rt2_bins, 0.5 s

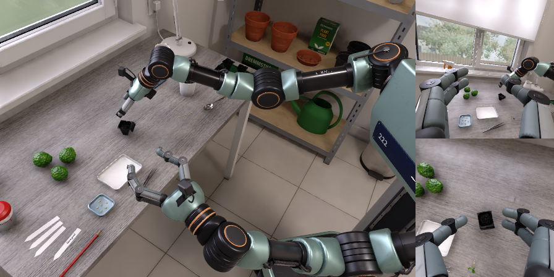R 769 -452 124, 47 -23 -85, -43 -90 0, 58, tips 0 -38 136, 12 37 137, -12 37 137. L 729 -62 302, 54 -83 12, -84 -53 11, 58, tips 0 38 146, 12 -37 147, -12 -37 147. Camera 769 394 860, -23 -66 -71, -97 22 12

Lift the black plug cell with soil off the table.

0 128 128 93 128 128 128 138 128 128 128 128 128 128 128 128 128 128 128 93 128 128 128 138 128 128 128 128 128 128 128 128 128
